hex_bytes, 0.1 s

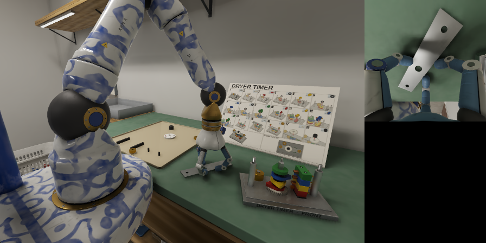R 89 316 490, 0 100 1, 39 1 -92, 44, tips 0 -35 135, 23 15 132, -23 15 132. Base. Camera 320, 0 29 96, 100 0 0

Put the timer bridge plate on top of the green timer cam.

8128177397EE7F481DCAF800800800800800800800800800800800800
